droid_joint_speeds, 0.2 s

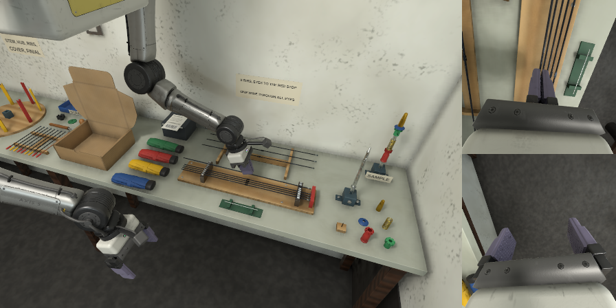R joints -35 19 -15 102 -6 -40 28, 195 -260 98, 42 0 -91, 0 -100 0, 94. L joints -10 -9 -1 81 -12 -49 4, 364 154 71, 37 0 -93, 0 -100 0, 2. Torso joints 650. Base. Camera 535 -520 742, -25 72 -65, 95 32 -1

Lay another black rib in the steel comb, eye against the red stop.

[0.00, 0.00, 0.00, 0.00, 0.00, 0.00, 0.00, 0.00, 0.06, 0.01, 0.01, -0.20, -0.01, 0.15, 0.03, 1.00, 0.000, 0.000, 0.000, 0.00]
